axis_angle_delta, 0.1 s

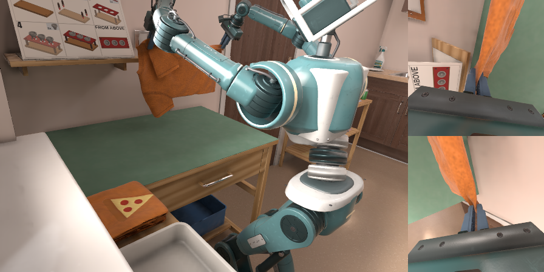R 662 -194 415, 56 0 -83, 83 0 56, 7. L 662 224 414, 55 1 -83, -83 1 -55, 4. Base. Camera -373 796 516, 69 -61 -39, -64 -77 7

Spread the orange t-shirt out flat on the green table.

right position: 1.2 0.0 -0.1; rotation: -0.06 -1.00 0.00 0.9; gripper: 0.7
left position: 1.1 0.2 0.0; rotation: -0.14 -0.99 0.08 1.0; gripper: 0.4
base: 0.0 0.0 0.0
